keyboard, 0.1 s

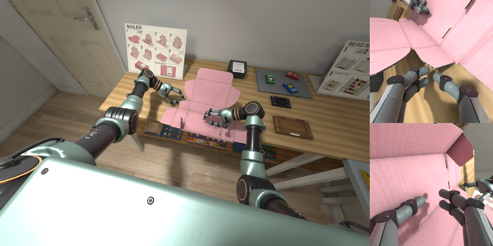R 130 590 401, -73 64 25, -56 -77 32, 24, tips 0 -19 143, 12 22 147, -12 22 147. L -25 590 548, 78 62 -11, -60 69 -40, 6, tips 0 12 146, 12 -11 147, -12 -11 147. Base. Head 13 57. Camera 619, 0 84 54, 100 0 0

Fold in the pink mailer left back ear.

R> z39 thumb 0 -1 0 L> d3 s8
